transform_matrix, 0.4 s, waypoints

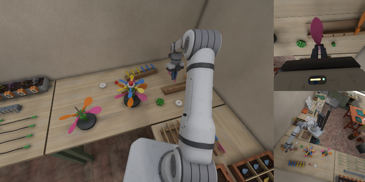R 648 16 145, -25 -14 -96, 49 -87 0, 8. Base. Head 11 53. Camera -3 164 801, 59 12 -80, 20 -98 0
matrix: 0.832 0.494 -0.252 0.648 0.474 -0.869 -0.141 0.016 -0.289 -0.002 -0.957 0.145; gripper: 0.008
base: 0.000 0.000 0.000
head: 0.199 0.930

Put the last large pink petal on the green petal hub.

matrix: 0.794 0.558 -0.242 0.587 0.534 -0.830 -0.162 0.113 -0.291 0.000 -0.957 0.223; gripper: 0.007
